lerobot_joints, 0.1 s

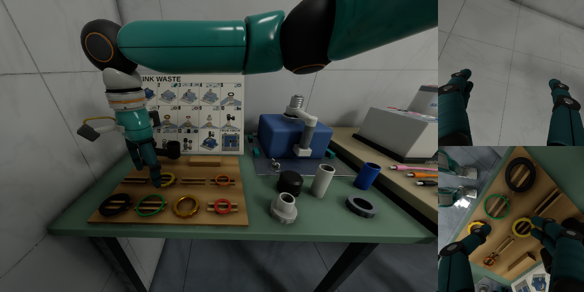R joints 84 30 -66 83 72 -90 54, 498 -21 67, 0 -1 -100, 97 24 0, 67, tips 0 -43 145, 12 41 146, -12 41 147. L joints 165 -17 43 58 98 104 -166, 357 34 901, 91 40 -10, 0 -22 -97, 126, tips 0 75 145, 12 -74 147, -12 -74 147. Torso joints 446. Base. Head -27 29. Camera 186 -42 279, 78 -40 -48, -46 -89 0
{"right_j1.pos": 84.3, "right_j2.pos": 29.6, "right_j3.pos": -66.5, "right_j4.pos": 82.7, "right_j5.pos": 71.6, "right_j6.pos": -89.6, "right_j7.pos": 54.4, "right_grip.pos": 53, "right_thumb_x.pos": 0.0, "right_thumb_y.pos": -42.6, "right_thumb_z.pos": 145.5, "right_index_x.pos": 11.5, "right_index_y.pos": 41.2, "right_index_z.pos": 146.4, "right_middle_x.pos": -11.5, "right_middle_y.pos": 41.3, "right_middle_z.pos": 146.5, "left_j1.pos": 164.9, "left_j2.pos": -16.9, "left_j3.pos": 43.1, "left_j4.pos": 57.9, "left_j5.pos": 98.2, "left_j6.pos": 103.6, "left_j7.pos": -165.9, "left_grip.pos": 100, "left_thumb_x.pos": 0.0, "left_thumb_y.pos": 75.1, "left_thumb_z.pos": 145.4, "left_index_x.pos": 11.5, "left_index_y.pos": -74.1, "left_index_z.pos": 146.5, "left_middle_x.pos": -11.5, "left_middle_y.pos": -74.1, "left_middle_z.pos": 146.5, "t1.pos": 445.8, "forward.pos": 0.0, "left.pos": 0.0, "turn_left.pos": 0.0, "pan.pos": -27.2, "tilt.pos": 28.5}

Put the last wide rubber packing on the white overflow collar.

{"right_j1.pos": 86.1, "right_j2.pos": 20.8, "right_j3.pos": -67.5, "right_j4.pos": 73.4, "right_j5.pos": 69.4, "right_j6.pos": -88.1, "right_j7.pos": 59.2, "right_grip.pos": 53, "right_thumb_x.pos": 0.0, "right_thumb_y.pos": -42.1, "right_thumb_z.pos": 145.5, "right_index_x.pos": 11.5, "right_index_y.pos": 40.9, "right_index_z.pos": 146.4, "right_middle_x.pos": -11.5, "right_middle_y.pos": 41.4, "right_middle_z.pos": 146.5, "left_j1.pos": 165.2, "left_j2.pos": -16.8, "left_j3.pos": 43.1, "left_j4.pos": 57.7, "left_j5.pos": 98.2, "left_j6.pos": 103.6, "left_j7.pos": -165.8, "left_grip.pos": 100, "left_thumb_x.pos": 0.0, "left_thumb_y.pos": 75.1, "left_thumb_z.pos": 145.4, "left_index_x.pos": 11.5, "left_index_y.pos": -74.1, "left_index_z.pos": 146.5, "left_middle_x.pos": -11.5, "left_middle_y.pos": -74.1, "left_middle_z.pos": 146.5, "t1.pos": 445.3, "forward.pos": -0.1, "left.pos": 0.0, "turn_left.pos": 0.0, "pan.pos": -27.1, "tilt.pos": 28.5}
